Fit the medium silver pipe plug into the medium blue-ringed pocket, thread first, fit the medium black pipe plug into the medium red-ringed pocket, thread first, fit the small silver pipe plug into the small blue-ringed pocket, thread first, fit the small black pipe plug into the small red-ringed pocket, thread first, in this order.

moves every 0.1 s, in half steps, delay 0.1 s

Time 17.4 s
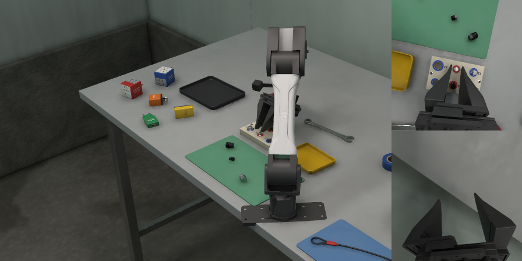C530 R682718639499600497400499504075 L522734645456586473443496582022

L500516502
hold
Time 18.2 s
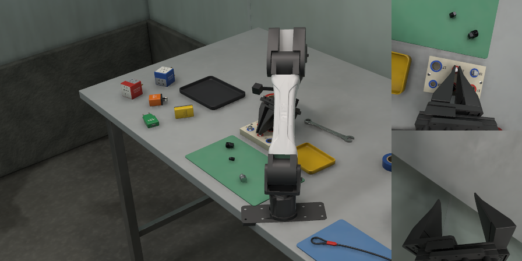C530 R682718639499600497400499504075 L522736645455585473444496583006

hold
L502504502500502500497
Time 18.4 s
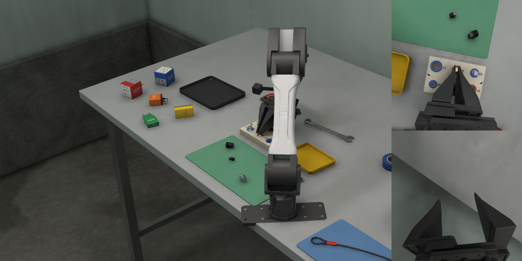C530 R682718639499600497400499504075 L522736645455585473444496582006

hold
hold
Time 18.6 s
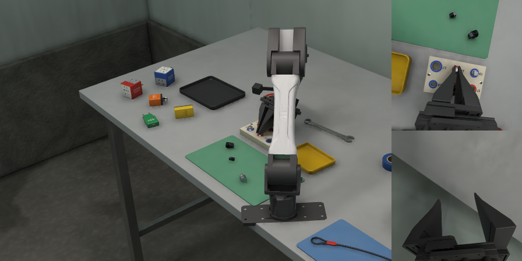C530 R682718639499600497400499504075 L522736646455585473444496583006

L502496500500500500505
L502488502502500500500
L503480503
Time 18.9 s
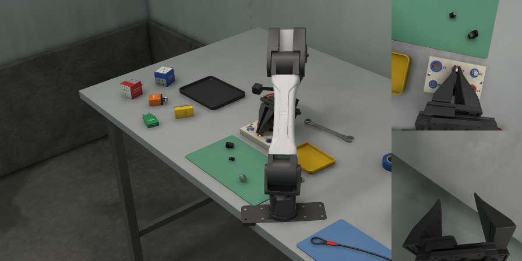C530 R682718639499600497400499504075 L522736645455585473443496582006

L503474503502502498500
L510470500502506498500
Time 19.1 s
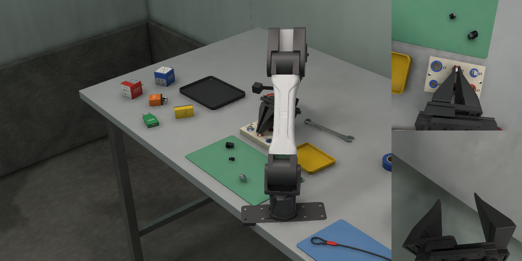C530 R682718639499600497400499504075 L522735646455585473444496582006

L523470497502510500500
L547476492502518500500
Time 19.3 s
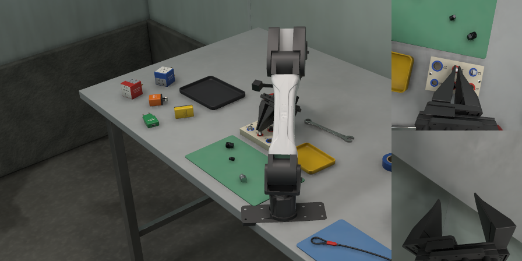C530 R682718639499600497400499504075 L523733645455585474444496583006

L566486489502526500500
L565498484502526500500
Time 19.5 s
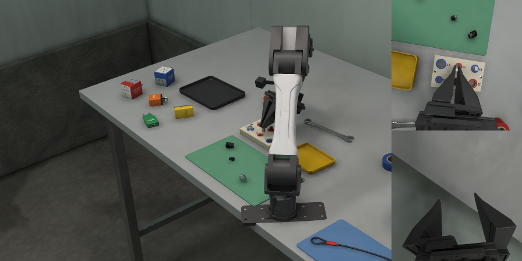C530 R682718639499600497400499504075 L526731645454586476448496586006

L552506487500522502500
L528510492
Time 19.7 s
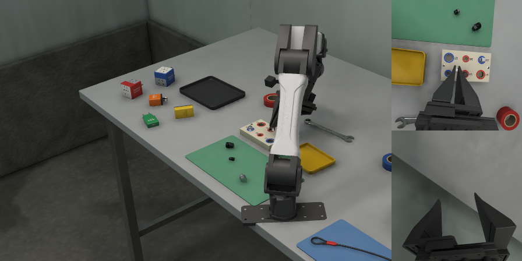C530 R682718639499600497400499504075 L533731644452586481456496590006

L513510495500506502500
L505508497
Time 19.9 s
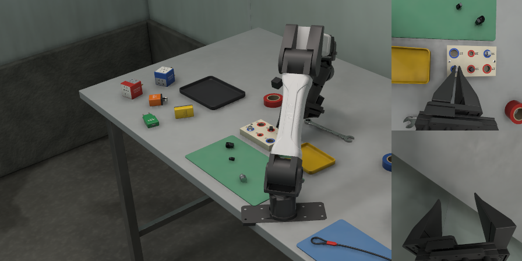C530 R682718639499600497400499504075 L536732643451585483460496592006

hold
hold
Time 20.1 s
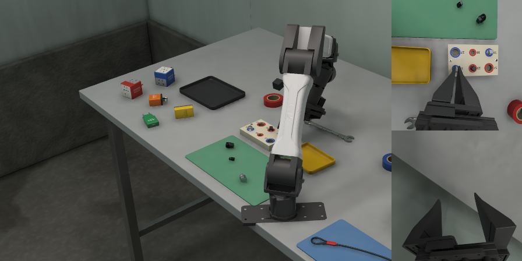C530 R682718639499600497400499504075 L537733642451585483461496592006

L500502502501500496500
L500502502504500491500
L502504500505500487500
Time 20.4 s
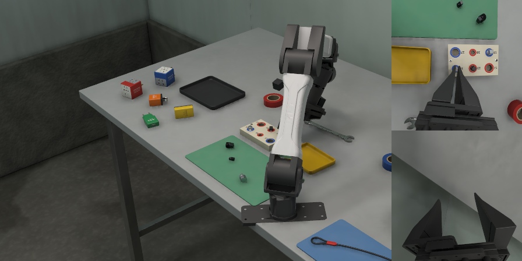C530 R682718639499600497400499504075 L537733643451586483461496592006

L498504500507498485500
L498504502507498489500
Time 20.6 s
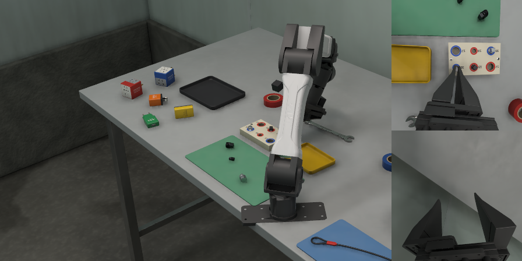C530 R682718639499600497400499504075 L537734643455588484461497592006

L498506500504500493500
L498510498
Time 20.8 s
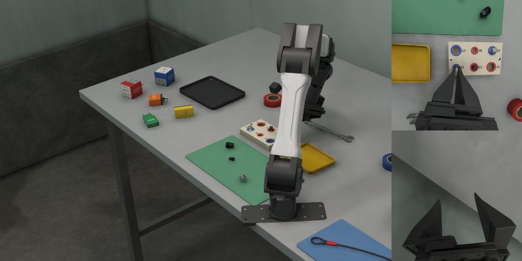C530 R682718639499600497400499504075 L537734643458590485460496591006

L497514497498500498500
L497518497
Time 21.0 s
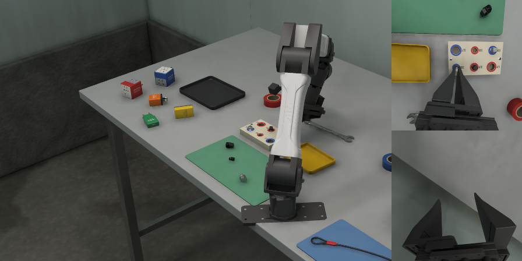C530 R682718639499600497400499504075 L537735643459590486460496592006

L497520497
L497520497
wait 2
L498504500500500500500
L498490500
L496486499500498498500
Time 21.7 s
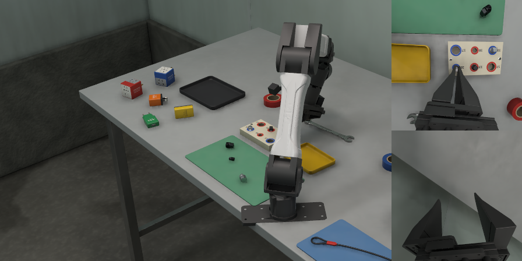C530 R682718639499600497400499504075 L537735643459590487461496592006

L494486501
L497490503503498497500
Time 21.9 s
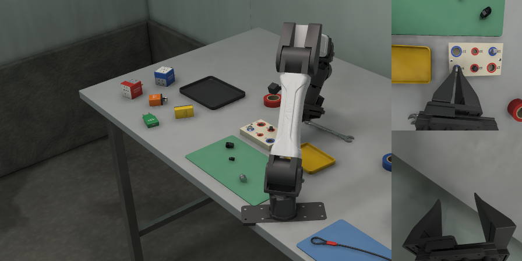C530 R682718639499600497400499504075 L536734642459590485460497592006

L499494504500498498500
hold
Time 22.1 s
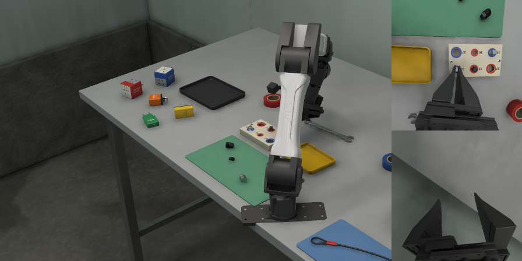C530 R682718639499600497400499504075 L536734642459590485460497591006

hold
hold
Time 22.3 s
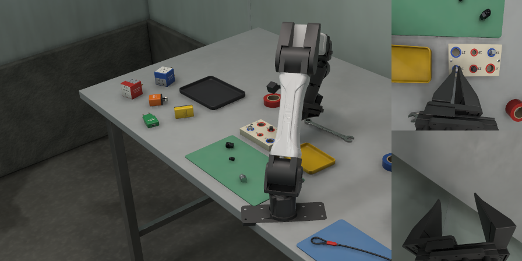C530 R682718639499600497400499504075 L536733642460590485459497591006

L500504500500500502500
L502508498
